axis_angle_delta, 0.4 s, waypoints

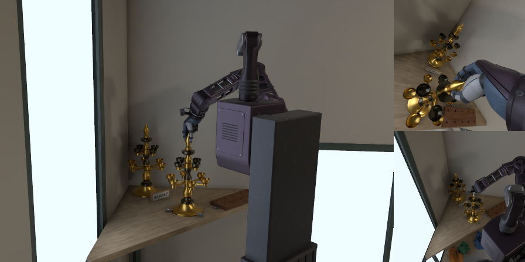R 458 -122 319, 0 1 -100, 93 -37 -1, 21, tips 12 23 104, 20 56 105, 5 56 105, -9 36 47, -18 35 43. Base. Camera -805 1033 704, 71 -68 -20, -69 -73 2

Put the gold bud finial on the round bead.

position: 0.1 -0.2 -0.1; rotation: -0.01 0.00 -1.00 48.5; gripper: 1.9; thumb: 0.0 -0.1 0.0; index: 0.0 0.0 0.0; middle: 0.0 0.1 0.1; ring: 0.0 0.0 0.0; little: 0.0 0.0 0.0
base: 0.0 0.0 0.0
